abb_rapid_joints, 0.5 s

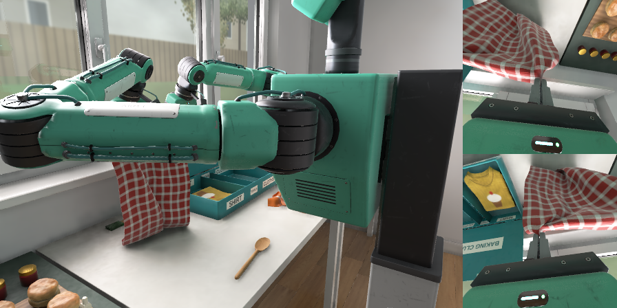R joints 101 24 -86 103 76 -91 78, 621 -39 374, 44 -1 -90, 0 100 -1, 2. L joints 92 43 -73 111 73 -96 64, 620 184 384, 45 0 -89, 1 100 0, 2. Torso joints 688. Base. Camera -148 732 543, 55 -80 -24, -82 -57 0
T_ROB_R: MoveAbsJ [101.0,24.3,-86.0,102.6,75.7,-91.0,77.7], vmax, fine, tool0;
T_ROB_R: g_MoveTo 1.7;
T_ROB_L: MoveAbsJ [91.8,42.8,-72.9,110.5,72.8,-95.7,63.5], vmax, fine, tool0;
T_ROB_L: g_MoveTo 2.4;
Set_torso [688.1];
Set_base [0.0,0.0,0.0];

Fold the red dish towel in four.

T_ROB_R: MoveAbsJ [105.5,25.4,-82.5,105.0,76.0,-94.4,78.1], vmax, fine, tool0;
T_ROB_R: g_MoveTo 2.2;
T_ROB_L: MoveAbsJ [96.2,41.9,-69.9,111.9,73.4,-98.8,64.6], vmax, fine, tool0;
T_ROB_L: g_MoveTo 0.5;
Set_base [0.0,-0.1,0.0];
